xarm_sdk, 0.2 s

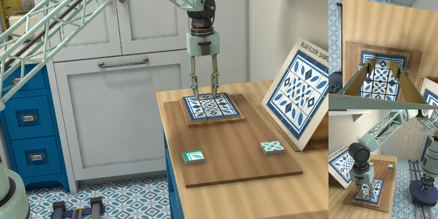R 715 760 61, 0 0 -100, 100 -1 0, 57. Camera 420 -867 667, 7 92 -38, 99 -11 -8
arm.set_servo_cartesian([715.4, 759.6, 61.1, 179.9, 0.0, 89.1])
arm.set_gripper_position(276)

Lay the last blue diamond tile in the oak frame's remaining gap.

arm.set_servo_cartesian([715.4, 759.5, 60.7, 179.9, 0.0, 89.2])
arm.set_gripper_position(335)
